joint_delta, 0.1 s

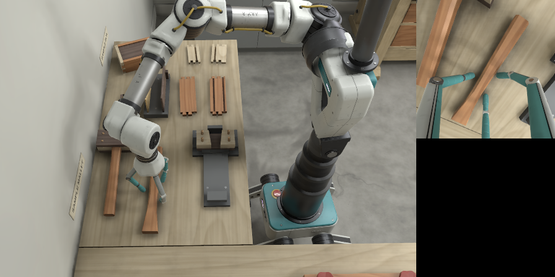R joints 108 2 -118 68 -65 71 64, 570 124 16, 0 0 -100, -100 10 0, 61, tips 0 -37 200, 32 18 199, -32 19 200. Torso joints 306. Camera 460 707 1125, -5 -56 -83, -99 10 -1

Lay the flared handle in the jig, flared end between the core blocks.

R500500500500500499500494t500508500i495497501m505497500
